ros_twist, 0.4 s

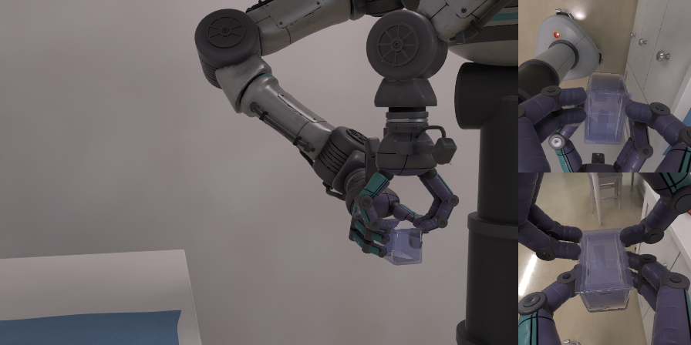R 289 -46 157, 66 66 -37, 71 -71 0, 22, tips 0 -17 95, 8 16 96, -8 16 96. L 298 -35 167, 1 1 -100, 72 -70 -1, 24, tips 0 19 83, 8 -17 84, -8 -16 84. Camera 812 160 294, -81 -57 -12, -57 82 -1

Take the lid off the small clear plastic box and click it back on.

right_twist: {linear: {x: 0.000, y: 0.000, z: 0.000}, angular: {x: 0.00, y: 0.00, z: 0.00}}
right_gripper: {position: 0.007}
right_thumb: {thumb_x: 0.000, thumb_y: 0.000, thumb_z: 0.000}
right_index: {index_x: 0.000, index_y: 0.000, index_z: 0.000}
right_middle: {middle_x: 0.000, middle_y: 0.000, middle_z: 0.000}
left_twist: {linear: {x: -0.001, y: 0.002, z: 0.003}, angular: {x: 0.00, y: 0.00, z: 0.00}}
left_gripper: {position: 0.009}
left_thumb: {thumb_x: 0.000, thumb_y: -0.002, thumb_z: 0.001}
left_index: {index_x: 0.000, index_y: 0.000, index_z: 0.000}
left_middle: {middle_x: 0.000, middle_y: 0.000, middle_z: 0.000}
